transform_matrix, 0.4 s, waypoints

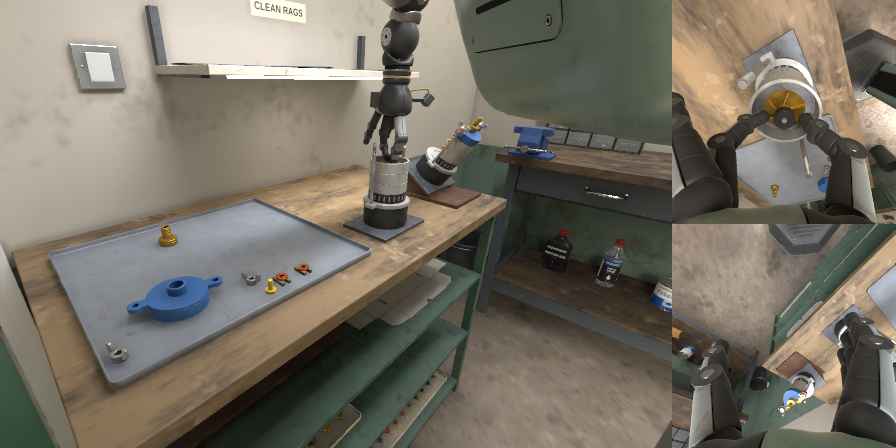R 449 -185 362, 0 0 -100, 0 100 0, 126, tips 0 -75 145, 23 74 147, 0 74 147, -23 74 147. L 618 80 183, 0 1 -100, -97 -23 0, 33, tips 0 26 145, 23 -103 129, 0 -25 147, -23 -102 129. Base. Camera -153 219 343, 92 -2 -40, -2 -100 2
right matrix: -1.000 0.000 -0.001 0.449 0.000 1.000 0.002 -0.185 0.001 0.002 -1.000 0.362; gripper: 0.126; thumb: 0.000 -0.075 0.145; index: 0.023 0.074 0.147; middle: 0.000 0.074 0.147; ring: -0.023 0.074 0.147
left matrix: 0.234 -0.972 -0.003 0.618 -0.972 -0.234 0.006 0.080 -0.006 0.002 -1.000 0.183; gripper: 0.033; thumb: 0.000 0.026 0.145; index: 0.023 -0.103 0.129; middle: 0.000 -0.025 0.147; ring: -0.023 -0.102 0.129
base: 0.000 0.000 0.000

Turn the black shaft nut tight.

right matrix: -1.000 0.000 -0.001 0.449 0.000 1.000 0.001 -0.186 0.001 0.001 -1.000 0.362
left matrix: 0.237 -0.972 -0.003 0.618 -0.972 -0.237 0.006 0.080 -0.007 0.001 -1.000 0.183; gripper: 0.024; thumb: 0.000 0.022 0.145; index: 0.023 -0.102 0.129; middle: 0.000 -0.018 0.146
